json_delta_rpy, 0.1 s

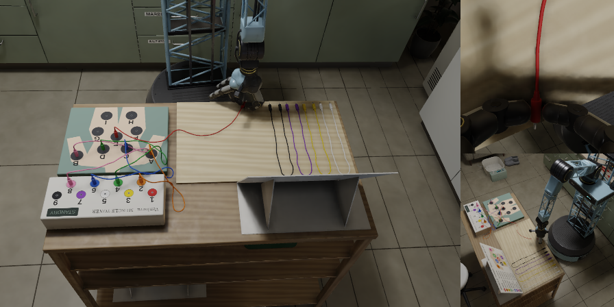R 614 87 804, 0 -1 -100, -60 -80 1, 11, tips 0 -19 158, 30 125 157, 0 15 160, -30 124 157. Base. Camera 1691 -246 1970, -58 16 -80, 19 98 6

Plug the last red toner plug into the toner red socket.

{"arm": {"grip": 0.02, "thumb": {"thumb_x": 0.0, "thumb_y": 1.7, "thumb_z": 0.2}, "middle": {"middle_x": 0.0, "middle_y": -1.3, "middle_z": 0.0}}}
